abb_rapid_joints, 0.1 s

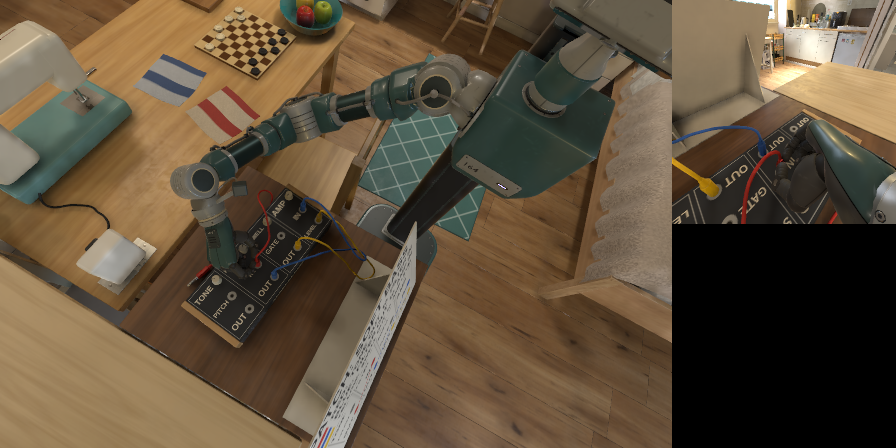R joints 22 49 -2 83 93 -85 -16, 508 -302 76, -26 52 -82, 89 46 2, 0, tips 20 36 105, 19 54 106, 7 44 65, -9 40 59, -21 40 53. Torso joints 654. Base. Camera 616 -125 796, -38 -10 -92, -55 83 13
MoveAbsJ [21.7,48.6,-1.6,82.7,93.2,-85.1,-15.8], vmax, fine, tool0;
g_MoveTo 0.0;
Set_thumb [19.9,35.6,104.8];
Set_index [19.1,53.8,106.3];
Set_middle [6.9,43.9,65.4];
Set_ring [-9.4,40.0,58.8];
Set_little [-21.1,40.4,53.1];
Set_torso [654.0];
Set_base [0.0,0.0,0.0];

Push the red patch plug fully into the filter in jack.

MoveAbsJ [21.0,48.4,-1.8,82.9,92.8,-84.8,-15.8], vmax, fine, tool0;
g_MoveTo 0.5;
Set_thumb [20.0,51.7,96.2];
Set_index [22.9,38.0,96.5];
Set_middle [6.9,43.9,62.8];
Set_ring [-9.9,40.5,57.6];
Set_little [-21.0,40.9,52.1];
Set_torso [653.1];
Set_base [0.0,0.1,0.0];
